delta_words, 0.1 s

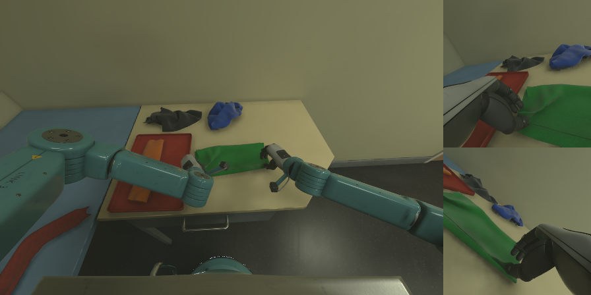R 168 524 349, -15 94 31, -20 -33 92, 18, tips 15 30 124, 21 64 125, 4 63 126. L -80 524 319, 23 90 38, 72 10 -69, 19, tips 15 -30 124, 21 -63 125, 4 -64 125. Base. Head 0 52. Camera 1359, 0 78 62, 100 0 0

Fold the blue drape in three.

R right 3 up 1 near 6 tipaway 1 open 1t500500500i500500500m500500500 L left 6 up 2 near 4 tipaway 0 close 1t500500500i500500500m500500500 B500500500 E500500
